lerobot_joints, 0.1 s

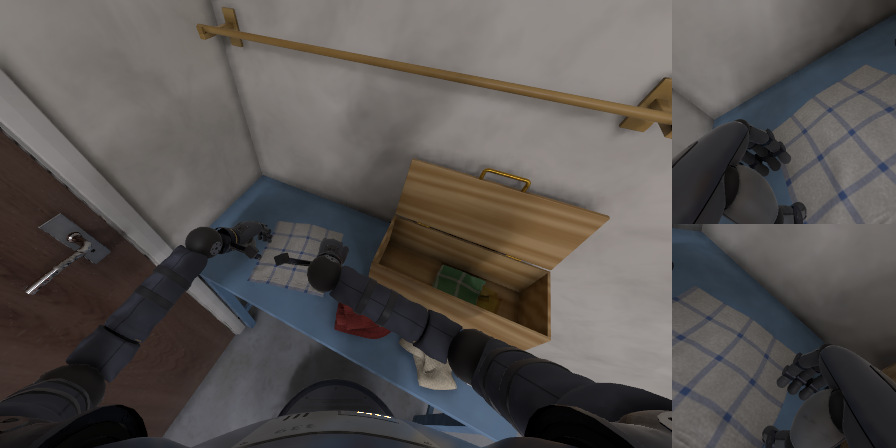R joints 24 7 -61 93 -15 -82 76, 492 31 61, 11 8 -99, 97 -21 9, 44, tips 14 18 124, 21 76 125, 4 77 125, -12 77 122, -27 78 109. L joints 14 36 -27 95 38 -49 8, 544 222 62, 6 -12 -99, -95 31 -9, 44, tips 15 -17 125, 21 -76 125, 4 -76 125, -13 -77 122, -28 -79 109. Torso joints 771. Base. Head 0 52. Camera 125 0 716, 61 0 -79, 0 -100 0
{"right_j1.pos": 24.4, "right_j2.pos": 7.0, "right_j3.pos": -61.5, "right_j4.pos": 93.1, "right_j5.pos": -14.6, "right_j6.pos": -81.6, "right_j7.pos": 76.2, "right_grip.pos": 45, "right_thumb_x.pos": 14.5, "right_thumb_y.pos": 17.9, "right_thumb_z.pos": 123.9, "right_index_x.pos": 21.2, "right_index_y.pos": 76.3, "right_index_z.pos": 125.3, "right_middle_x.pos": 3.8, "right_middle_y.pos": 76.7, "right_middle_z.pos": 125.0, "right_ring_x.pos": -12.4, "right_ring_y.pos": 76.8, "right_ring_z.pos": 121.8, "right_little_x.pos": -27.5, "right_little_y.pos": 78.4, "right_little_z.pos": 109.0, "left_j1.pos": 13.7, "left_j2.pos": 35.9, "left_j3.pos": -26.7, "left_j4.pos": 95.4, "left_j5.pos": 38.1, "left_j6.pos": -49.0, "left_j7.pos": 8.1, "left_grip.pos": 46, "left_thumb_x.pos": 14.9, "left_thumb_y.pos": -17.4, "left_thumb_z.pos": 124.5, "left_index_x.pos": 20.9, "left_index_y.pos": -76.4, "left_index_z.pos": 125.3, "left_middle_x.pos": 3.8, "left_middle_y.pos": -76.4, "left_middle_z.pos": 125.2, "left_ring_x.pos": -12.6, "left_ring_y.pos": -76.7, "left_ring_z.pos": 121.7, "left_little_x.pos": -27.6, "left_little_y.pos": -78.7, "left_little_z.pos": 109.2, "t1.pos": 771.5, "forward.pos": 0.0, "left.pos": 0.0, "turn_left.pos": 0.0, "pan.pos": 0.0, "tilt.pos": 52.1}

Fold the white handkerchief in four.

{"right_j1.pos": 25.9, "right_j2.pos": 6.2, "right_j3.pos": -59.9, "right_j4.pos": 89.1, "right_j5.pos": -11.4, "right_j6.pos": -80.2, "right_j7.pos": 74.2, "right_grip.pos": 46, "right_thumb_x.pos": 14.6, "right_thumb_y.pos": 17.8, "right_thumb_z.pos": 123.9, "right_index_x.pos": 21.2, "right_index_y.pos": 75.8, "right_index_z.pos": 125.3, "right_middle_x.pos": 3.8, "right_middle_y.pos": 76.7, "right_middle_z.pos": 125.0, "right_ring_x.pos": -12.4, "right_ring_y.pos": 76.8, "right_ring_z.pos": 121.7, "right_little_x.pos": -27.5, "right_little_y.pos": 78.6, "right_little_z.pos": 109.0, "left_j1.pos": 17.0, "left_j2.pos": 33.5, "left_j3.pos": -28.6, "left_j4.pos": 91.1, "left_j5.pos": 36.8, "left_j6.pos": -50.7, "left_j7.pos": 7.3, "left_grip.pos": 46, "left_thumb_x.pos": 15.0, "left_thumb_y.pos": -17.1, "left_thumb_z.pos": 124.5, "left_index_x.pos": 20.8, "left_index_y.pos": -76.4, "left_index_z.pos": 125.3, "left_middle_x.pos": 3.8, "left_middle_y.pos": -75.7, "left_middle_z.pos": 125.2, "left_ring_x.pos": -12.5, "left_ring_y.pos": -76.8, "left_ring_z.pos": 121.7, "left_little_x.pos": -27.6, "left_little_y.pos": -78.9, "left_little_z.pos": 109.2, "t1.pos": 771.5, "forward.pos": 0.0, "left.pos": 0.0, "turn_left.pos": 0.0, "pan.pos": 0.0, "tilt.pos": 52.1}
